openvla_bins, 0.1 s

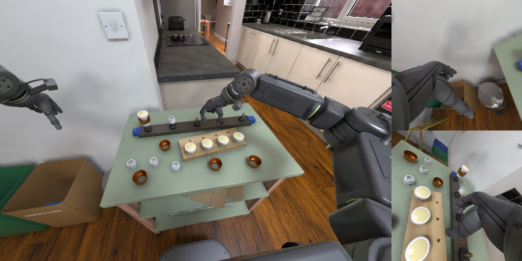R 64 -43 546, 0 71 70, -93 -25 26, 44, tips 12 11 105, 20 68 105, 6 67 105, -8 34 56, -18 32 50. L -447 -39 423, 0 71 70, 61 56 -57, 81, tips 13 10 103, 18 -89 104, 3 -90 105, -11 -90 102, -24 -88 86. Base. Head -9 44. Camera 491, 0 -71 -70

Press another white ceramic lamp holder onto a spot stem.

111 133 124 128 128 128 141 128 128 128 128 128 128 128 128 128 128 128 128 128 128 128 128 128 128 128 128 128 255 128 128 128 128 128 128 128 128 128 128 128 128 128 128 128 128 128 128 128 128
